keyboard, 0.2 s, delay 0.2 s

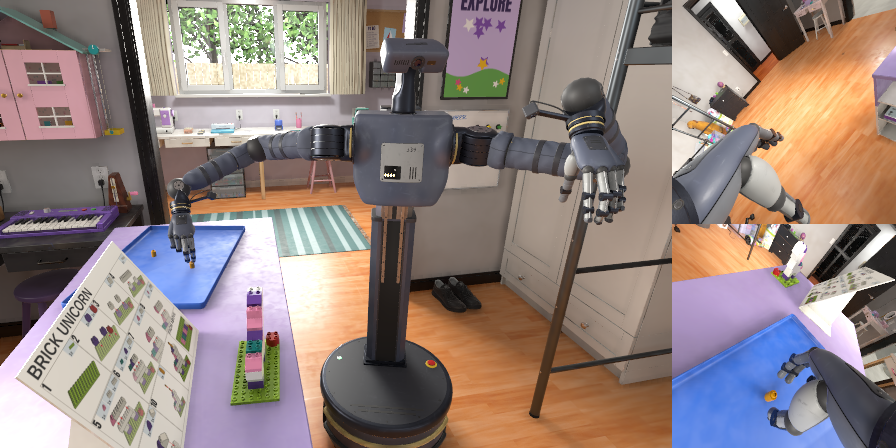R -473 563 1163, 0 100 0, 30 0 -95, 43, tips 15 17 124, 24 75 126, 7 76 125, -10 41 66, -22 39 59. L 466 241 721, 0 100 0, 9 0 100, 96, tips 15 12 123, 21 -106 124, 4 -106 125, -13 -107 122, -28 -104 102. Base. Camera 614, 0 36 93, 100 0 0

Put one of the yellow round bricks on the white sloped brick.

R> f7 x18 thumb 0 4 0 index 0 -5 0 middle 0 -4 0
